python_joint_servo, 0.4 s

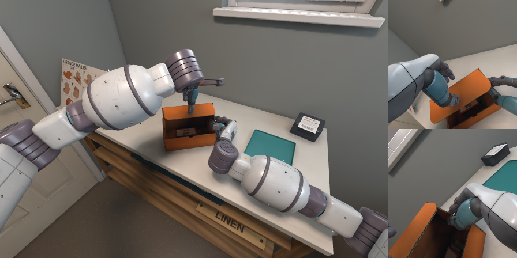R joints 55 38 -57 117 -23 -78 158, 768 -123 998, 87 42 -26, 42 -90 -5, 0, tips 22 44 153, 30 64 155, 6 64 153. L joints 92 28 -66 112 31 -96 70, 751 -10 1106, 19 1 -98, -98 -5 -19, 51, tips 22 -22 153, 30 -93 155, 6 -94 155. Torso joints 492. Base. Head -2 42. Camera 192 -3 1465, 75 -3 -67, -4 -100 0
right.servo_j([0.962, 0.671, -0.987, 2.046, -0.409, -1.354, 2.764])
right.gripper.move(0.000)
right.move_thumb(0.022, 0.044, 0.153)
right.move_index(0.030, 0.064, 0.155)
right.move_middle(0.006, 0.064, 0.153)
left.servo_j([1.602, 0.488, -1.160, 1.947, 0.534, -1.676, 1.220])
left.gripper.move(0.051)
left.move_thumb(0.022, -0.022, 0.153)
left.move_index(0.030, -0.093, 0.155)
left.move_middle(0.006, -0.094, 0.155)
torso.move(0.492)
base.move(0.000, 0.000, 0.000)
head.move(-0.042, 0.729)

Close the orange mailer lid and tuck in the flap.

right.servo_j([0.960, 0.671, -0.988, 2.045, -0.411, -1.351, 2.766])
right.move_thumb(0.021, 0.053, 0.150)
right.move_index(0.030, 0.057, 0.152)
right.move_middle(0.006, 0.063, 0.152)
left.servo_j([1.587, 0.499, -1.191, 1.955, 0.487, -1.648, 1.239])
left.move_thumb(0.021, -0.022, 0.153)
left.move_index(0.030, -0.094, 0.155)
